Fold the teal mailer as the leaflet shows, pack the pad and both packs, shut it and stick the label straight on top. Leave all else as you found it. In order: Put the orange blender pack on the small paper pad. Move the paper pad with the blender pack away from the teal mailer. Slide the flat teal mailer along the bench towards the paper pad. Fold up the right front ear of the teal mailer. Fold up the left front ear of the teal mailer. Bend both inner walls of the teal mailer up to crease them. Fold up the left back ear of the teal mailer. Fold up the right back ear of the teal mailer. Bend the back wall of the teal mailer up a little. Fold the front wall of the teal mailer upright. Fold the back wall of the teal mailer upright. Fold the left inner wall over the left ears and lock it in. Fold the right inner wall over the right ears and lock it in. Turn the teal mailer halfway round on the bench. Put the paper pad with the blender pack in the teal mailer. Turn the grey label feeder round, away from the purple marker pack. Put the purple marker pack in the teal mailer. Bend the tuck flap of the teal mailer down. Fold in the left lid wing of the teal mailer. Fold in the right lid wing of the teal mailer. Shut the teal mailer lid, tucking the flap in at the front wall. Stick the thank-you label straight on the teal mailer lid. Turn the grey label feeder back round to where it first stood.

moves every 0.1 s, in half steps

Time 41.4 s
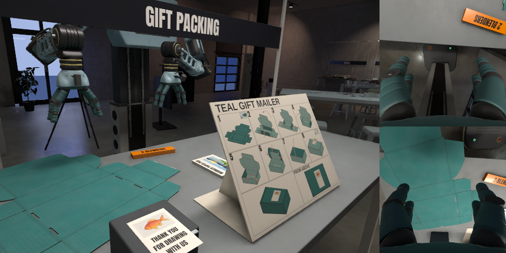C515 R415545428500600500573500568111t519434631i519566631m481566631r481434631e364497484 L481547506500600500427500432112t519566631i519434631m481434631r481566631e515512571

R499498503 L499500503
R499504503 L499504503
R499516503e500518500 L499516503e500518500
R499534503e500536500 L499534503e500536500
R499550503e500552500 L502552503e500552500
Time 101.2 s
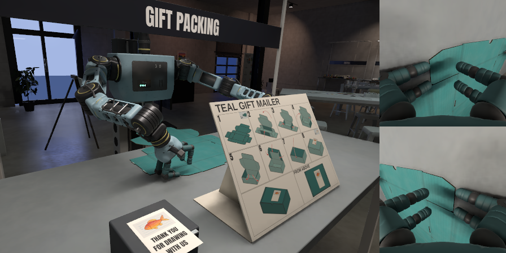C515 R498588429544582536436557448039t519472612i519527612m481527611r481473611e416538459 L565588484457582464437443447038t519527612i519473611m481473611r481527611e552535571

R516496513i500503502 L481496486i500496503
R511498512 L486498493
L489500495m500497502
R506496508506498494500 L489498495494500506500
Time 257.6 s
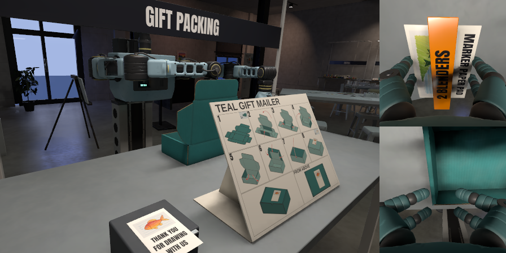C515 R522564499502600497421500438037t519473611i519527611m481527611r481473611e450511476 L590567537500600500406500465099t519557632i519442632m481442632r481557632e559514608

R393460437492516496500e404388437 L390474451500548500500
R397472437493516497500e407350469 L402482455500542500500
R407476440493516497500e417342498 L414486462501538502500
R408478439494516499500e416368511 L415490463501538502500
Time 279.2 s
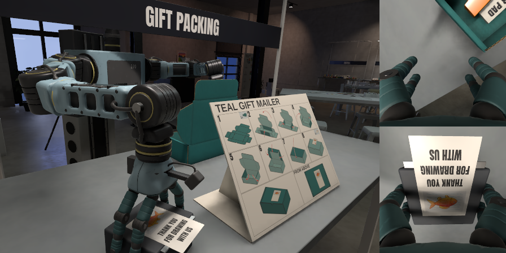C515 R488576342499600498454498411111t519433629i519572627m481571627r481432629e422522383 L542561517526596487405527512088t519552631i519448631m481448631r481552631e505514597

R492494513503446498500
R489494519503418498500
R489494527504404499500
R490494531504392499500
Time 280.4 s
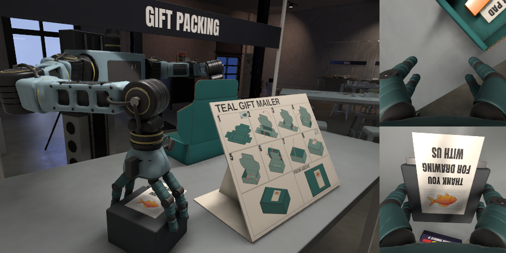C515 R483575353500600500593500463111t519434630i519572627m481570628r481432629e410522380 L542562517526596487405527512088t519552631i519448631m481448631r481552631e505514597

R484500523500406500500
R487500521500418500500
R488500518500426500500i501477507
R490500517500436500500e492496498
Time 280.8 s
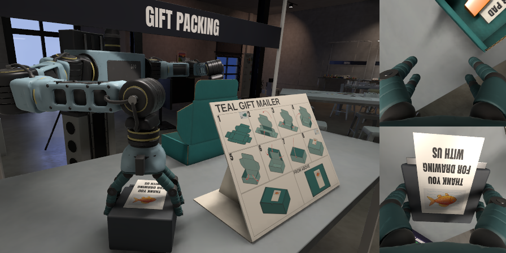C515 R481575356500600500600500508111t519434630i519572627m481570629r481432629e408522379 L542562517526596487405527512088t519552631i519448631m481448631r481552631e505514597

R490500517500442500500e492494498
R490500514500450500500e496492498
R492500513500456500500e499496498
R492502510500468500500t499507502i501477507m501484505
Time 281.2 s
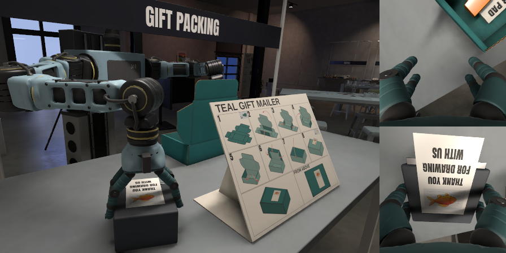C515 R480575358500600500594500533111t519434630i519572627m481569629r481432629e406520379 L542562517526596487405527512088t519552631i519448631m481448631r481552631e505514597

R493506507
hold
hold
Rt500505502i500483506m500489504r500514505
Rt500502501i500495503m500496502r500505502
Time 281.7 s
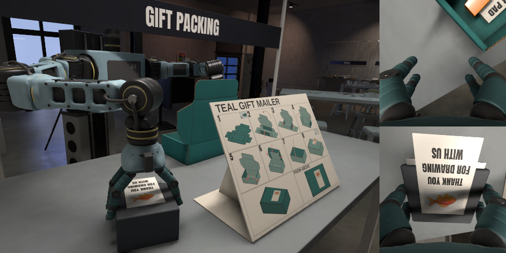C515 R480575359500600500592500539111t518434630i519572627m481569629r481431629e406521379 L542562517526596487405527512088t519552631i519448631m481448631r481552631e505514597

Rt500499500i500501499m500501499r500499500
Rt500497500i500503498m500503498r500497500
Rt500495499i500504497m500505497r500496499
Rt500485491i500514491m500515491r500487491
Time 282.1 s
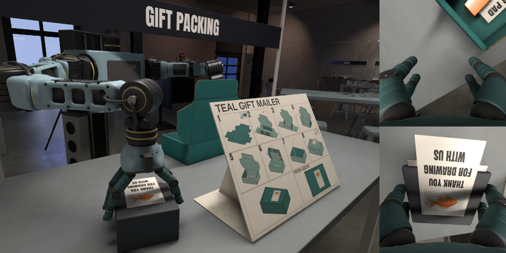C515 R480576359500600500591500541111t519429629i519577624m481574626r481427628e406521379 L542562517526596487405527512088t519552631i519448631m481448631r481552631e505514597

Rt500487491i500516490m500517489r500488491
Rt500493494i500510493m500509494r500493494
Rt500500499i500499500m500499500r500499499
Ri500492505m500494504r500502502
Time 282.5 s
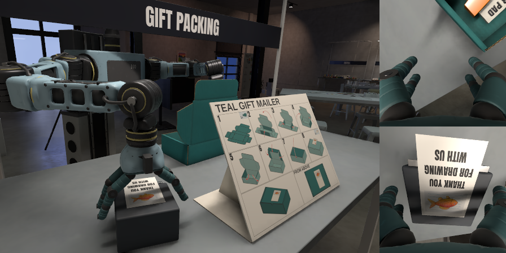C515 R480576359500600500591500542111t519419622i519586619m481584620r481419621e405521379 L542562517526596487405527512088t519552631i519448631m481448631r481552631e505514597

Rt500501501i500493504
Ri500495503
hold
Rr500501500
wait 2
R498496501i500499501m500497502r500501501
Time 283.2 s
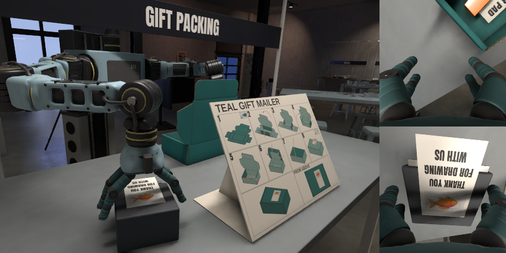C515 R480576359500600500591500542111t519420622i519580622m481580623r481421623e406521379 L542562517526596487405527512088t519552631i519448631m481448631r481552631e505514597

R498484501t500504502i500493503m500492504r500507503
R498470501500502500500t500505503i500495503m500494504r500504503
R496448498500508500500t500504503i500495503r500504503
R493432490500520500500t500503502i500498502r500502502
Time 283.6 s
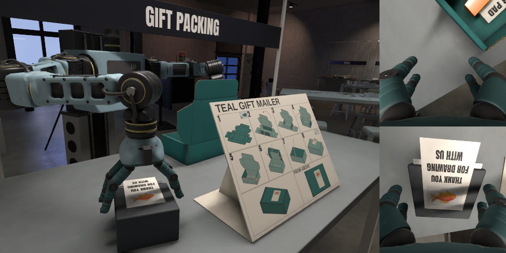C515 R480570359500600500592500540111t519425625i519575625m481574627r481425626e405520379 L542562517526596487405527512088t519552631i519448631m481448631r481552631e505514597

R484432472500548500500t500499500i500501500r500499500
R474442455500580500500t500504502i500493503m500490504r500508503
R463460438500610500500t500502501i500498501m500499500r500501501
R458470427500628500500t500505503i500492504m500492504r500509504
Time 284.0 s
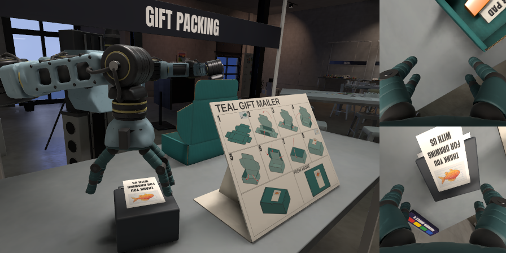C515 R476562352500600500600500502111t519427627i519572627m481569629r481429628e405517379 L542562517526596487405527512088t519552631i519448631m481448631r481552631e505514597

R455478422500638500500t500499499i500503499m500503499r500498499
R454482418501640497500t500504502i500495503m500493503r500506503
R454492410501638490500t500503502i500499501m500497501r500502501e492490498
R456502402499636481500t500509504i500490503m500491502r500509503
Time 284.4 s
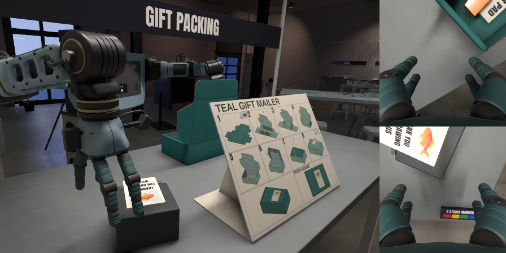C515 R468559336503600500562498422111t519431629i519569629m481565631r481433630e404516379 L542562517526596487405527512088t519552631i519448631m481448631r481552631e505514597

R457516389498632468500t500509503i500491502r500508502
R461526381494630458500t500503502i500494503m500491502r500511503
R461534374490626453500t500509503i500486504m500483502r500518503
R463538373489626452500t500502501i500497501m500498501r500502501
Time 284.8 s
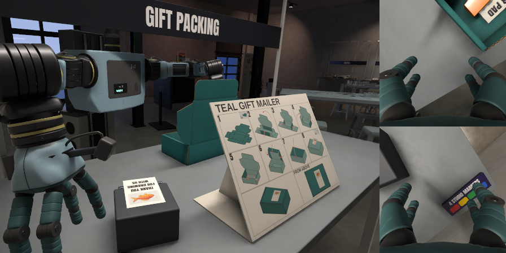C515 R462563315522597489488491401101t519440633i519557633m481553633r481447633e400517379 L541561517526596487405527512088t519552631i519448631m481448631r481552631e505514597

R465538376489622452500t500508502i500488502m500492502r500508502
R468534384488614453500t500499498i500504498m500508498r500493498
R475526409489592462500t500501500i500498500m500497500r500503500
R482518435491566472500t500507501i500488501m500488500r500513500
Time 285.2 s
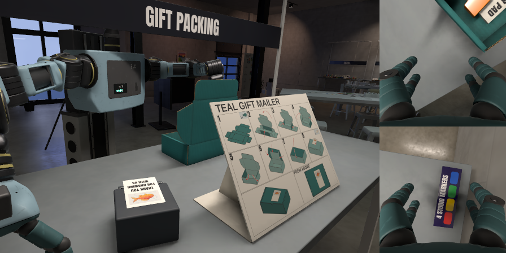C515 R457569296531589466430498429097t519442632i519555633m481553633r481446633e398520379 L542561517526596487405527512088t519552631i519448631m481448631r481552631e505514597

R491510465494536484500t500499499i500504498m500505498r500495498
R497504485i500507498m500509498
R498500497496504498500
Rr500494499
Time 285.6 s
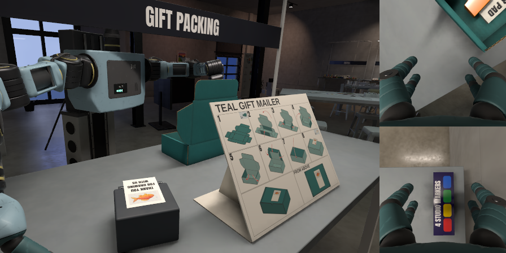C515 R456570292532587461422500437101t519441631i519558632m481558631r481442631e399521379 L542562517526596487405527512088t519552631i519448631m481448631r481552631e505514597

R499498503t500499500
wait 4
Rt500498500i500502500m500502500r500498500
Rt500496500i500505500m500504500r500496500
Rt500495500i500506500m500506500r500495500
